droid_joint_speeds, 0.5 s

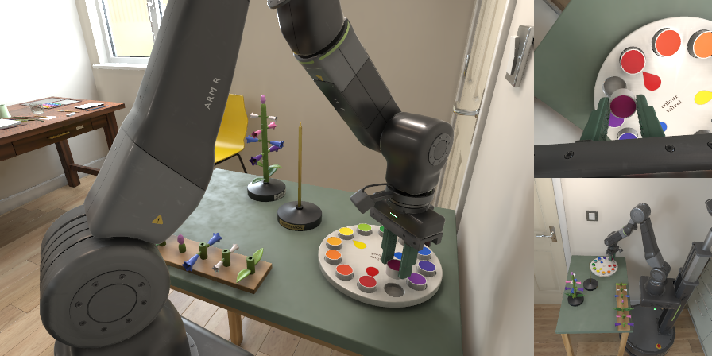R joints 28 38 99 1 43 7, 414 -257 866, 0 1 -100, 58 82 1, 31. Torso joints 435. Base. Camera -90 -311 1258, 77 48 -43, 51 -86 -3

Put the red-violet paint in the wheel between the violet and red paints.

[0.04, 0.01, 0.05, -0.01, -0.07, -0.03, 0.75, 0.000, 0.000, 0.000, 0.000]
